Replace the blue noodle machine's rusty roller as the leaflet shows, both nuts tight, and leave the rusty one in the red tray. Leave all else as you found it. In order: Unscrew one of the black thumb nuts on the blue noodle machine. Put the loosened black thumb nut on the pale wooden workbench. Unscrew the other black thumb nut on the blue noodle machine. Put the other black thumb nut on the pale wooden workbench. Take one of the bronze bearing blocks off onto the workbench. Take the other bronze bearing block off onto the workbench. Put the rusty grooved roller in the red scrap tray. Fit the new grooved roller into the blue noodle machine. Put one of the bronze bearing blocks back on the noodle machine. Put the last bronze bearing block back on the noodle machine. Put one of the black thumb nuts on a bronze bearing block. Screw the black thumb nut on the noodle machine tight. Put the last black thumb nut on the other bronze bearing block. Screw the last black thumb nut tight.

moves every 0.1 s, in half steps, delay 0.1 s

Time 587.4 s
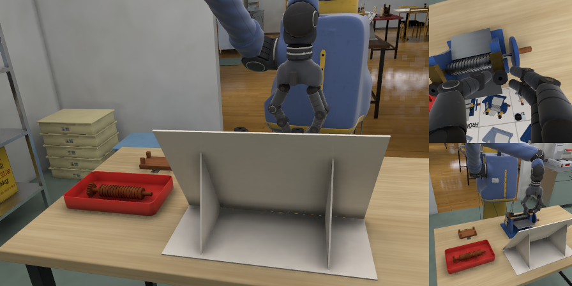C522 R548581464500600500592500460036t500470676i515528678m485529678e490469556

R502498501497400501500
R502496501500400500500e529472513
R504498501500400500500
R504496501499400502500
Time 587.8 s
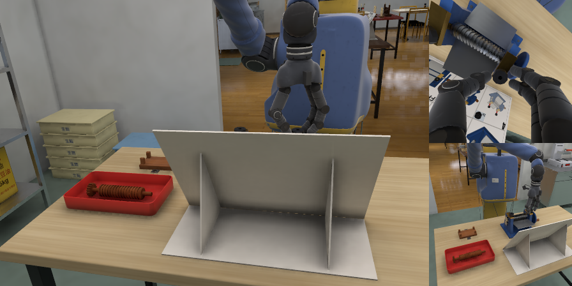C522 R548581463500600500594499535036t500470676i515528678m485529678e496463560

R502496501497400501500e535472515
R504496499498398499500
R504496501500396500500
R502498501499396502500e542474513
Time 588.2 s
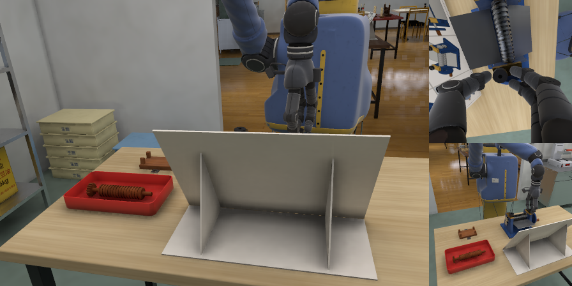C522 R548581463500600500542500591036t500470676i515528678m485529678e504456564

R504498501497396501500
R503496503497396501500
R501498503500396500500e546478512
R502496501500396500500
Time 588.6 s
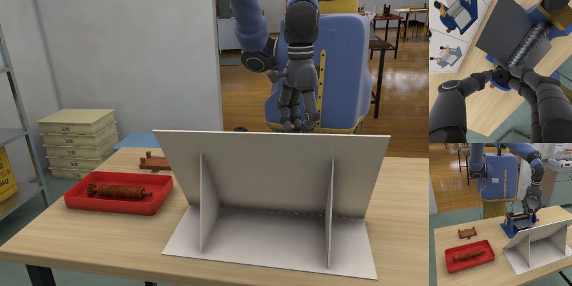C522 R548581463500600500462500593036t500470676i515528678m485529678e513450567

R504496501499392502500
R503496503499394502500
R501498503500400500500
R500498500500406500500
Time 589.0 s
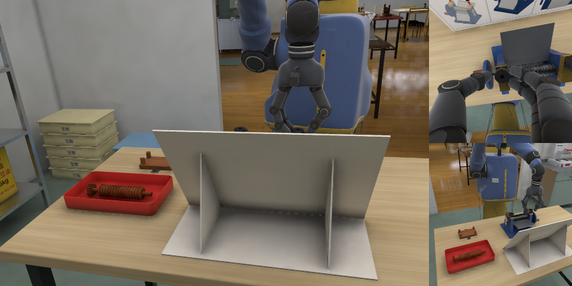C522 R549580464500600500411500545036t500470676i515528678m485529678e526445570

R502498501500408500500e521496500
R503498503500408500500e501502498
R501498503500420500500e495504496
R502498501500456500500
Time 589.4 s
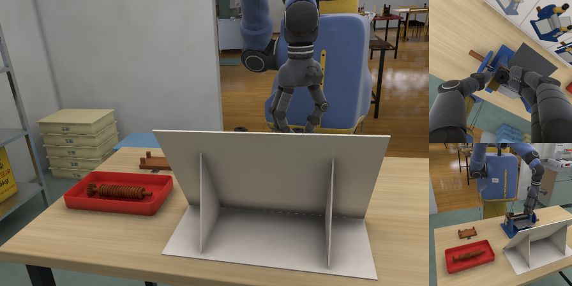C522 R548581464500600500406500467036t500470676i515528678m485529678e531443572

hold
hold
hold
Rt500505500i500494500m500495500
Rt500511500i500488500m500489500
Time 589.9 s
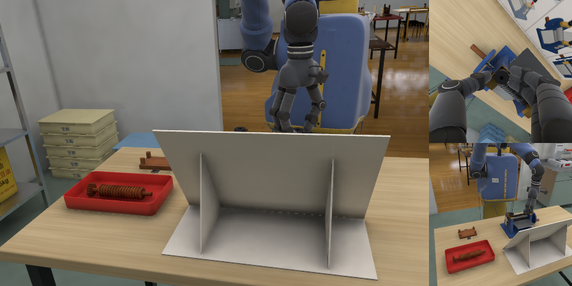C522 R548580464500600500410500456036t500470676i515528678m485529678e531443572

Rt500511500m500489500
Rt500503499i500497499m500497499
Rt500510495i500491496m500492496
Rt500518492i500486494m500487495
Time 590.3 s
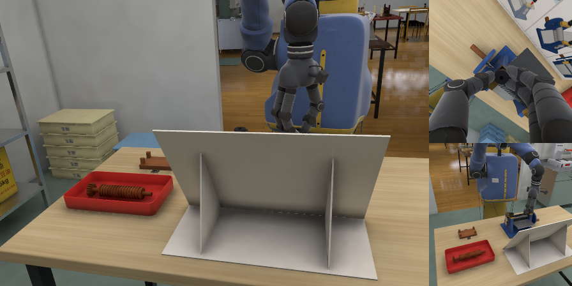C522 R548580464500600500410500456022t500477677i515521679m485521678e531443572

R504498501500506500500t500516494i500487495m500488496e485506493
R504496501498528499500t500516494i500487495m500488496e455514488
R502496501500552500500t500516494i500486495m500487496e425526479
R502496501500576500500t500519492i500484494m500484495
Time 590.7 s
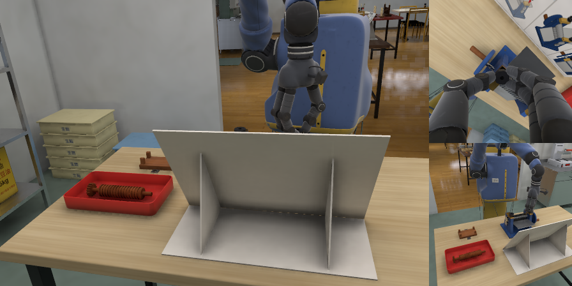C522 R549581464500600500408500460019t500479675i515520677m485521677e527444571

R502498501500592500500t500522490i500481493m500482493
R504498501500600500500t500524489m500482493
R504498501501602498500
R503498503501596498500
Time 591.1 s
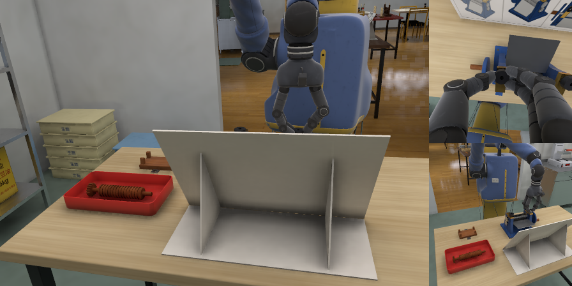C522 R548581463500600500404500529018t500479675i515520677m485520677e513450567

R503498503500586500500e474524483
R503498503502588501500
R505498504502596501500e470528480
R503498503501604498500
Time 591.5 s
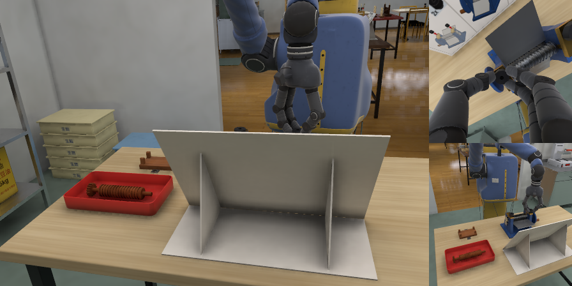C522 R548581463500600500446500584018t500479675i515519677m485519677e505455564

R505498506501602498500e464532481
R505498506501600498500
R505498504500600500500
R505498504502600501500
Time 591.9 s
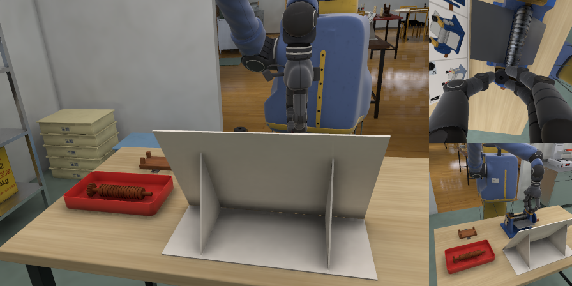C522 R548581463501600499522500597018t500479676i515519677m485519677e497461561

R507498504503600499500e477534478
R507498504501602498500e477532480
R505498504500600500500e477536480
R506500502500596500500
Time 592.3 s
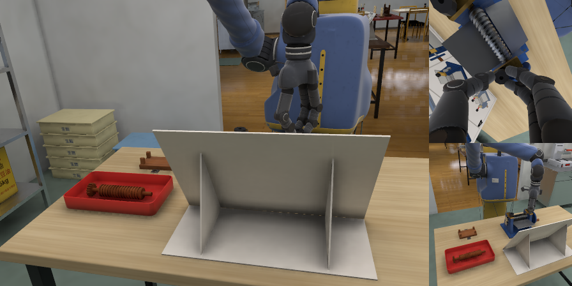C522 R547581463500600500585500553018t500478676i515518677m485519677e490468557

R508498502501596498500e481534480
R508500502501596498500e483532482
R506500502501594498500e485532481
R506500502501596498500
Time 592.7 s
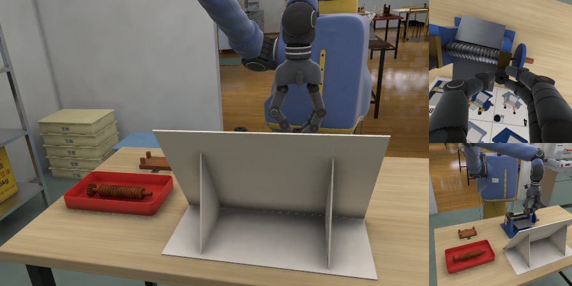C522 R547581463500600500600500491018t500479676i515518677m485519677e485475554

R506500502500598500500
R506500500500596500500e489530482
R506500500501592498500e497514491
R506500500501582498500e511486504
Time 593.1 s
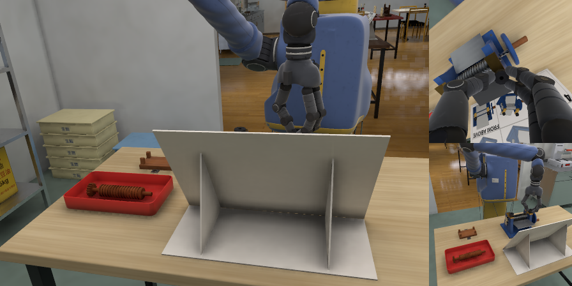C522 R548581464500600500561500420018t500479675i515518677m485519677e482481551

R506498500500568500500e525464514
R504498499500554500500e528460517
R504498499500540500500e521470513
hold
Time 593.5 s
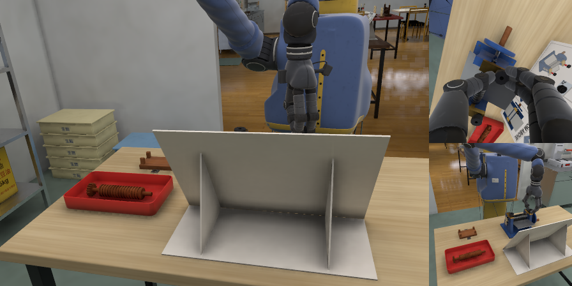C522 R548581464500600500513500401018t500479675i515518677m485520677e486474554

hold
hold
R503498499500528500500
R503498499500550500500e492516491
